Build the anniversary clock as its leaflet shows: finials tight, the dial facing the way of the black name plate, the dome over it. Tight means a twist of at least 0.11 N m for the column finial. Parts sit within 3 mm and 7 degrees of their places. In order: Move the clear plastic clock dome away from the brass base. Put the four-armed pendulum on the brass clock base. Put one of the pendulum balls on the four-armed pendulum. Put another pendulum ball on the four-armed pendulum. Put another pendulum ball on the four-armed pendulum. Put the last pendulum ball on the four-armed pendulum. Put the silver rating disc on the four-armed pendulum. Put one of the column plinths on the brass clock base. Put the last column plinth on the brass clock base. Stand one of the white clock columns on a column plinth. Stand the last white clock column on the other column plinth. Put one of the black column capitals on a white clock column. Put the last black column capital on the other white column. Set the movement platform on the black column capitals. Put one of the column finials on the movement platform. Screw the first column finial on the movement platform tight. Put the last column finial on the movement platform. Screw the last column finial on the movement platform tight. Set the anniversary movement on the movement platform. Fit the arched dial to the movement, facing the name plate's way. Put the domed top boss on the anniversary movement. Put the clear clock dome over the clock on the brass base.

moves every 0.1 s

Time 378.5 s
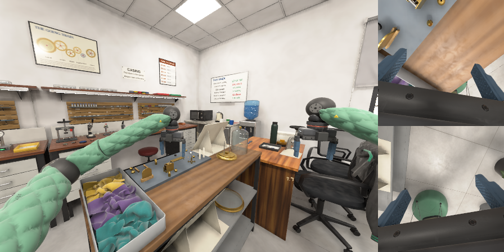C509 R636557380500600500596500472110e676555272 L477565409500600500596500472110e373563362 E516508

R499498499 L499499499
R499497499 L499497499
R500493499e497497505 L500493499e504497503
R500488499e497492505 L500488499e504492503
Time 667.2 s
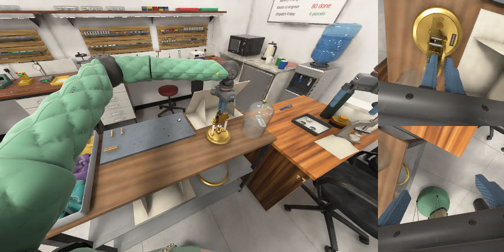C541 R662572354500600501588500453110e692549235 L544602396500600500460500592013e420537368 E504541

hold
hold
hold
L499493499
L499485499
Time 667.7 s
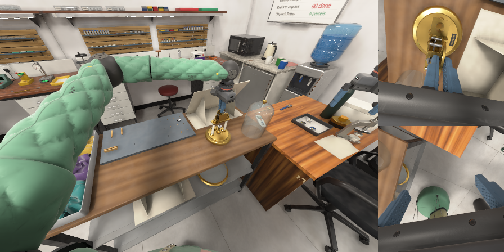C542 R662572354500600501588500453110e692549235 L544602396500600500460500592008e420537368 E504541

L491478498
L476475495500498500500e485487496
L460481493500496500538
L450494492500496500500
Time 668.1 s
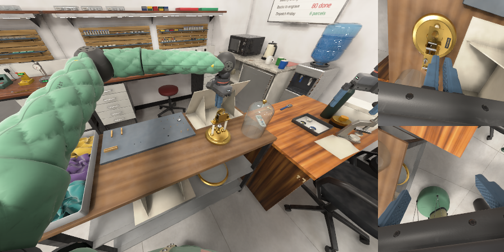C541 R662572354500600501588500453110e691549235 L535593395500600500457500590008e411531366 E504541

L446507495500496500500
L446510502500496500500
L448511511499496500500
L450511520499495501500
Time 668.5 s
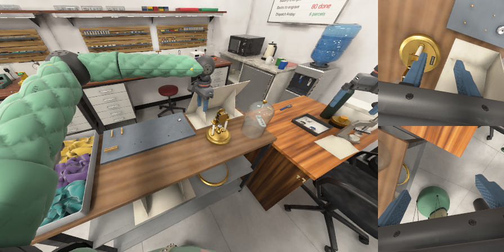C541 R662572354500600501588500453110e692549235 L517596395501600501453500588046e392534361 E504541

L454511529500495501500
L458509535500496500500e483508494
L460509539500496500500
L465510540501496500500
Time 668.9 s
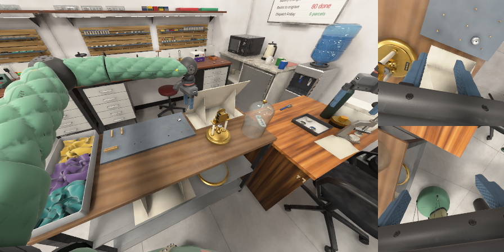C541 R663572354500600501588500453110e692549235 L498601408500600499447501585046e381537357 E504541

L468517539501495500500
L471526536500495500500
L475535530500496500500
L480542523501496500500
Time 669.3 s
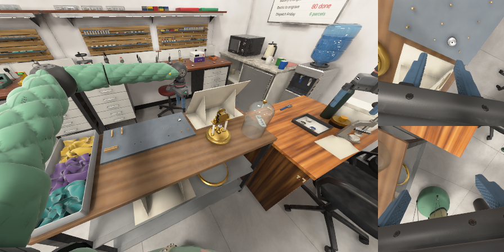C541 R663572354500600501588500453110e692549234 L485612426500600499441501581046e379544357 E504541

L486549516501496500500e508525505
L491550509501497500500
L495544504501498500500
L498532500
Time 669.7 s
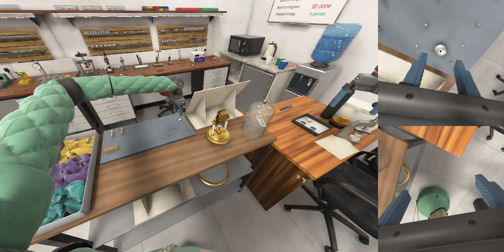C542 R663572354500600501588500453110e692549234 L481631431500600500438500578046e380553357 E504541

L499516499
L500506499
hold
L499498499
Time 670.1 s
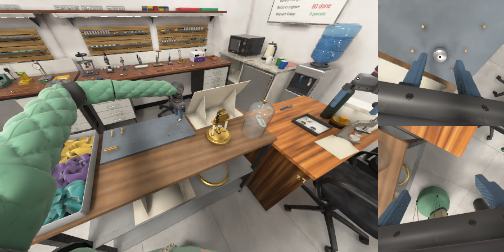C542 R663572354500600501588500453110e692549234 L481638431500600500437500578046e380556358 E504541

hold
hold
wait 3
L499508498
L499517498
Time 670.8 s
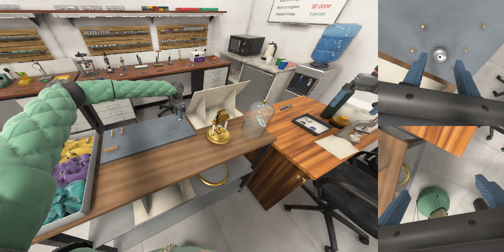C541 R663572354500600501588500453110e692549234 L481639431500600500437500578046e380556358 E504541

L499518498
L499512499
L500506499
hold
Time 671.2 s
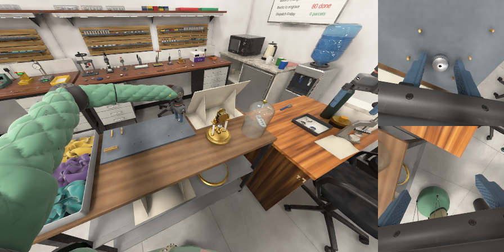C542 R663572354500600501588500453110e692549234 L481645431500600500437500578046e381559358 E504541

hold
L499498499500500500475
hold
hold
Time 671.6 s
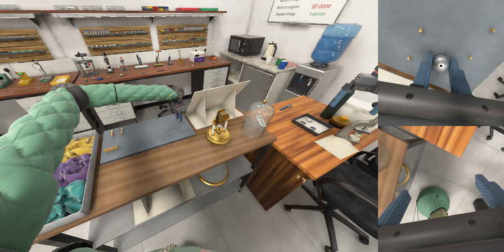C541 R663572354500600501588500453110e692549234 L481645431500600500437500578028e381559358 E504541

hold
L499498499
L499493499500500500492
L499486499
L499476499
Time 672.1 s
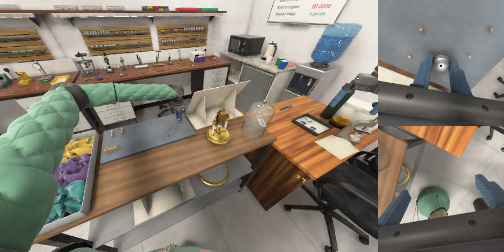C542 R663572354500600501588500453110e692549234 L481643431500600500437500578028e380558358 E504541

L499470498
L499469499e504487502
L498474499e505490503
L498485499e507494503
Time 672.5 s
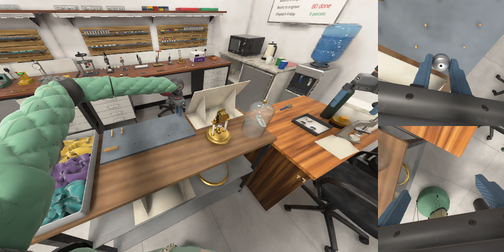C541 R663572354500600501588500453110e692549234 L481631431500600500437500578028e379552357 E504541

Le508500504
L499499499
L499498499
L499496499
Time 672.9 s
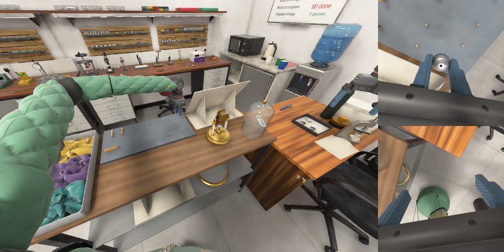C542 R663572354500600501588500453110e692549234 L481630431500600500437500578028e379552357 E504541

L499488499
L499478499
L499463499
L499452498500499500500
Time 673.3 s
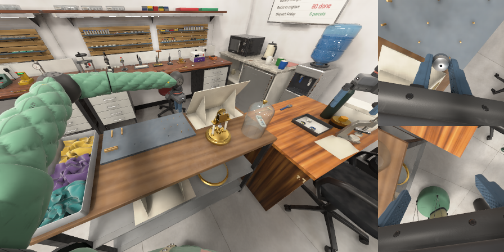C542 R663572354500600501588500453110e692549234 L481622431500600500437500578028e379548357 E504541

L501443496500496500500
L504445492500493500500
L511449484500489500500e509478502
L517455475500485500500e510478502
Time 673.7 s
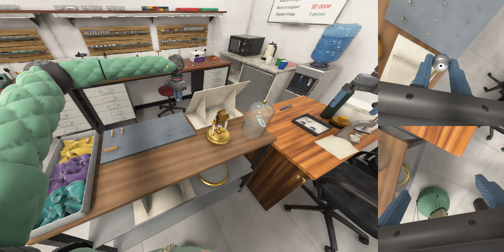C542 R663572354500600501588500453110e692549234 L483600428500600501430500571028e378538356 E504541

L524465466499483500500e512481503
L528477461499482500500
L531488458500481500500
L532495456500481500500
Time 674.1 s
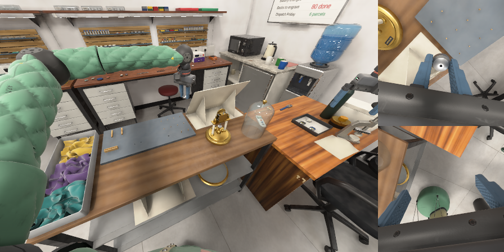C541 R663572354500600501588500453110e692549234 L495590413500600501414499550028e381530356 E504541

L534499458499481499500
L536499460499481499500
L539499465500481500500e531493511
L541499470500481500500e537492512
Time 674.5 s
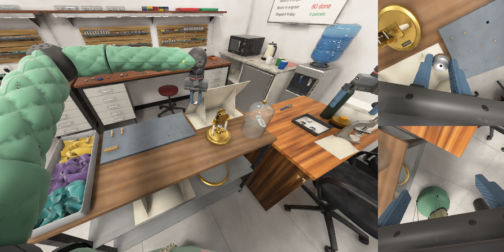C541 R663572354500600501588500453110e692549235 L510590396500600500403500525028e389527359 E504541

L544499476500481500500
L546500483500481500500
L549500491500481499500
L553501497500480499500
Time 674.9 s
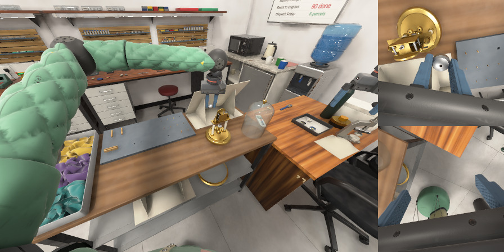C541 R662572354500600501588500453110e692549235 L527590389499600500400499501028e405524363 E504541

L551503501500481500500
L547506501500483500500
L529510500501488499500
L513511499501493499500
